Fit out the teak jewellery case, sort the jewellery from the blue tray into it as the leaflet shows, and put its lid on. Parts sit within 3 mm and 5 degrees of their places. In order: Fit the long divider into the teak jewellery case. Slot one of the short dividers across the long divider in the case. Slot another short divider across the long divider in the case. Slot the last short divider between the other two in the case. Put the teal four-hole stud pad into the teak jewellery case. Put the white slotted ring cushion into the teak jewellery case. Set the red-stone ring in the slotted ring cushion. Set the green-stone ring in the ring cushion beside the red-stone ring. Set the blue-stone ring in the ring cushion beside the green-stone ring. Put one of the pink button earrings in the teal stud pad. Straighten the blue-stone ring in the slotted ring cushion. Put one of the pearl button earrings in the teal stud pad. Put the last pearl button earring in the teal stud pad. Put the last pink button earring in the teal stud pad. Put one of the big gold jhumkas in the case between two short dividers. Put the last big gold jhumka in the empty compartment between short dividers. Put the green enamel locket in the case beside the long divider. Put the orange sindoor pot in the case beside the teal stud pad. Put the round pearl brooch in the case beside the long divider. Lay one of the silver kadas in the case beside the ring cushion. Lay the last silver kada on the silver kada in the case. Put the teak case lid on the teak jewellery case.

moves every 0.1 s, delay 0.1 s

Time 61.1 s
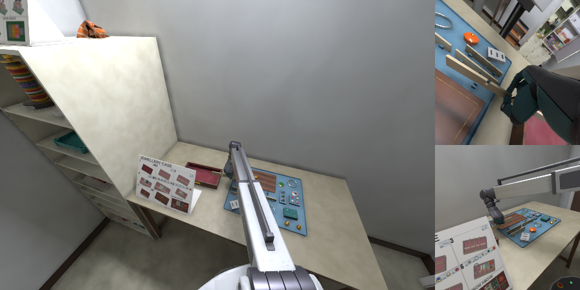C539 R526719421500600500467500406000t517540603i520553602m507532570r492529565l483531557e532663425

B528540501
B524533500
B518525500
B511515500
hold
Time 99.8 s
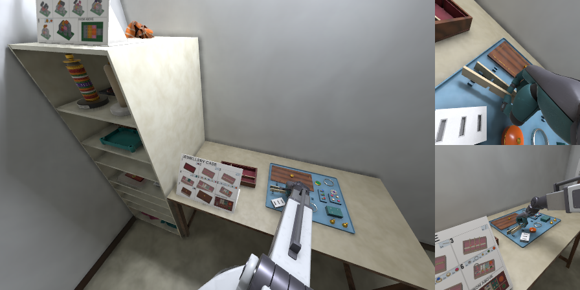C539 R614720395499600499531501595000t517539603i520553602m507531573r492529565l483531557e596660349

R466485528499476500500
R461496532498472500500
R459500533498470501500
R459501533498470501500
R459501534498471500500
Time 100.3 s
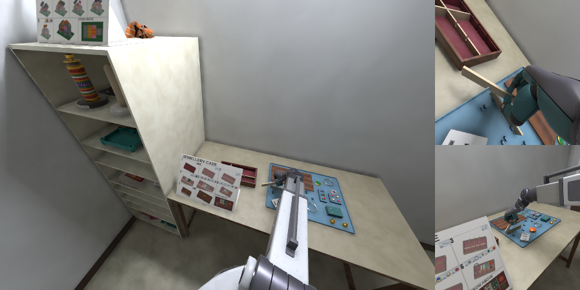C539 R597712409501600496488504599000t517540603i520553602m507532571r492529564l483531557e591653363

R459501534498471500500
R459501533499470500500
R459500533499470500500
R459500533498471500500
R459501533498471499500
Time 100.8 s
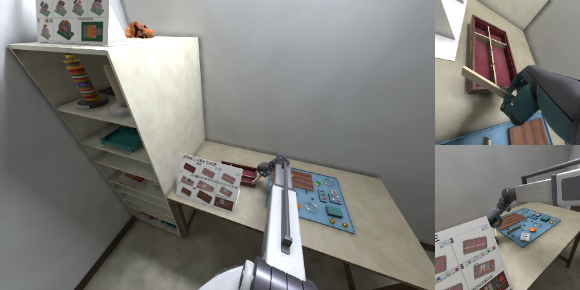C538 R577714428505600495442507581000t517540603i520553602m507532571r492529564l483531557e583656391

R459501532499471499500
R463503529499473500500
R470508524500479500500
R480510517500486500500
R489508509500492500500
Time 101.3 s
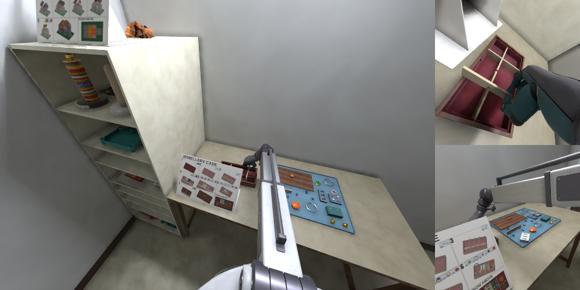C538 R555716445510599496409511540000t517540603i520553602m507532571r492529564l483531557e571657416

R495505504500496500500
hold
hold
hold
hold
hold
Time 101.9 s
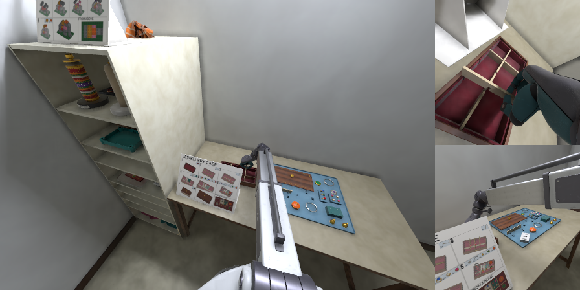C538 R552718448510599497406511532000t517540603i520553602m507532571r492529564l483531557e568659421

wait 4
R500500500
hold
hold
R502501501501503502500
R502502501502506503500
R501504501
R501504500
R500503499
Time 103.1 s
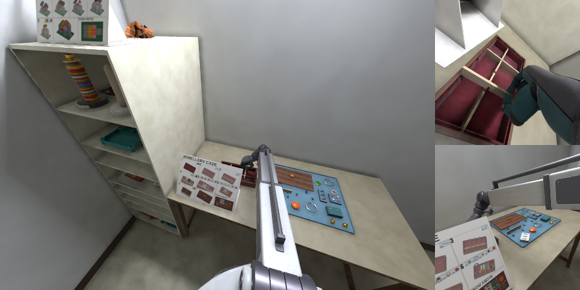C538 R553719448508600498407508537000t517540603i520553602m507532571r492529564l483531557e570660419

hold
R500501499499500501500
R500503500497500501500
R500503501
R500503501
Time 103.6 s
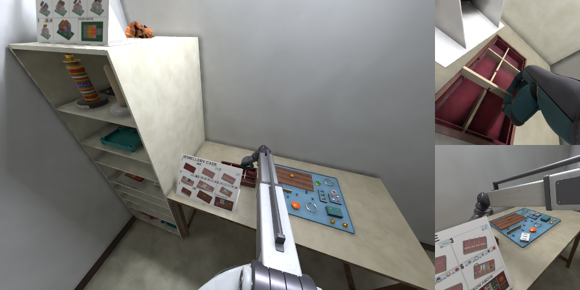C538 R553720448507600496407508537000t517540603i520553602m507532571r492529564l483531557e570662419

hold
hold
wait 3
R499501501
R498502501499501500500
R500503500
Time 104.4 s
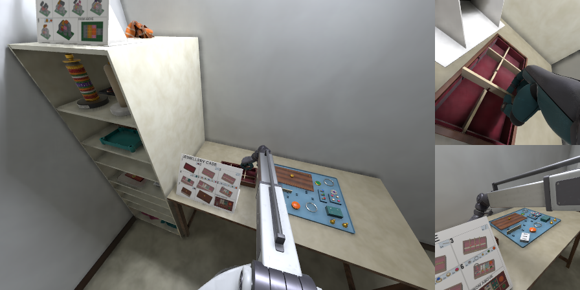C538 R553721448507600496407508537000t517540603i520553602m507532571r492529564l483531557e570662420

R503504499
R501504500
R498503501t504517488i503487491m500500499
R499503501
R501503500
